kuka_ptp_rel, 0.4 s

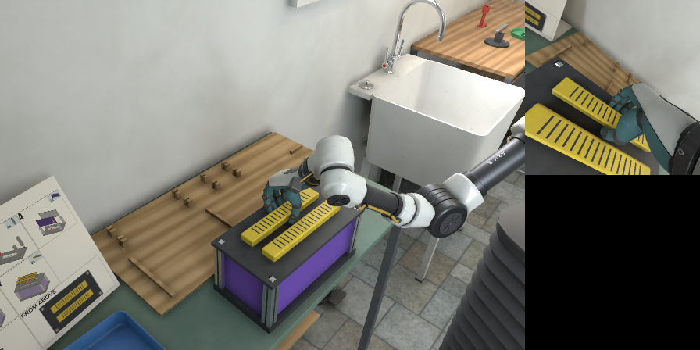R joints 49 -2 74 -32 -98 49, 611 -301 1033, 2 3 -100, 52 -85 -1, 44, tips 15 17 125, 21 76 126, 4 75 125, -13 75 122, -28 74 109. Torso joints 380. Base. Camera 934 443 1742, -27 -75 -60, -95 31 4

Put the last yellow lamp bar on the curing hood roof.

PTP_REL {A1 0.10, A2 -0.05, A3 0.13, A4 -0.07, A5 -0.20, A6 -0.11}
GRIP(46.4)
SET_thumb({thumb_x -0.1, thumb_y 1.8, thumb_z 0.0})
SET_index({index_x 0.0, index_y -1.6, index_z 0.0})
SET_middle({middle_x -0.1, middle_y -1.6, middle_z 0.0})
